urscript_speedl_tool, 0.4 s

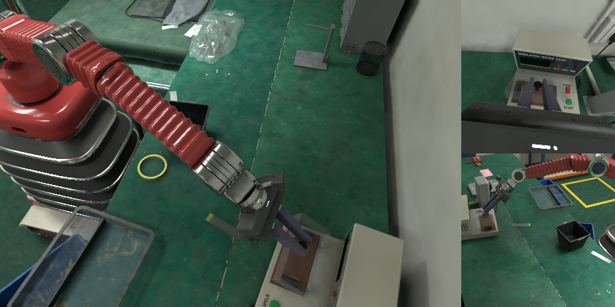R 155 698 264, 66 70 -28, -39 1 -92, 22. Camera 827, 0 81 59, 100 0 0

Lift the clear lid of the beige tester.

speedl(in_tool([0.074, 0.000, 0.039, 0.00, 0.26, -0.01]), a=5)
rq_move(220)
